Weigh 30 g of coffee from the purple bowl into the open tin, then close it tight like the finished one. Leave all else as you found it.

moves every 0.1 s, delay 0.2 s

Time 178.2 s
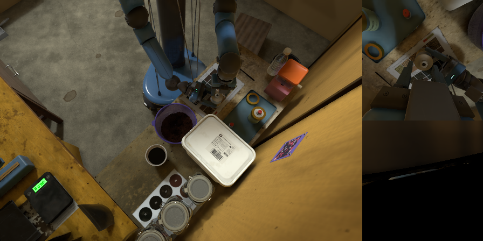C572 R547730352593525472529500596054e456669421 L548710352500600498400500497050e550667431

L539493498497480500500
L539499499497480499500
L539504499497479499500
L538510499498479498500
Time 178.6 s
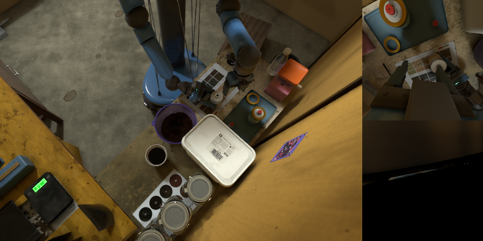C572 R547730352593526472529500596055e456669421 L565706352501600495405500467073e554667432

L536515499498479498500
L534520500498479498500
L531523500498481498500
L523524499498486498500
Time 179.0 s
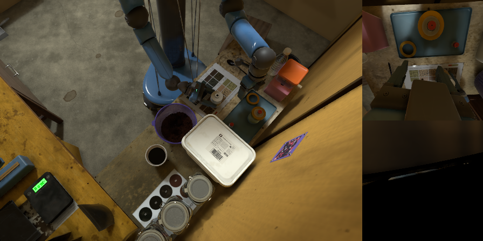C572 R547730352593526472529500596055e456669421 L581713352506600493421500439073e557667432

L514523499498491499500
L506514500499495499500
hold
L499500500
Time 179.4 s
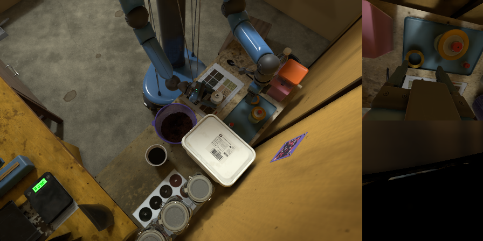C572 R547730352593526472529500596055e456669421 L589722352508599492432500427073e558667433

hold
hold
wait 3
L500500499
hold
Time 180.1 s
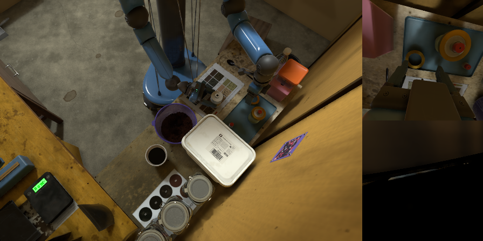C572 R547730352593525472529500596055e456669421 L588722352509599491432500427073e558667433

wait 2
L504508504503500503500
L509516508505500505500
L511521509505500506500
L509523508505500505500
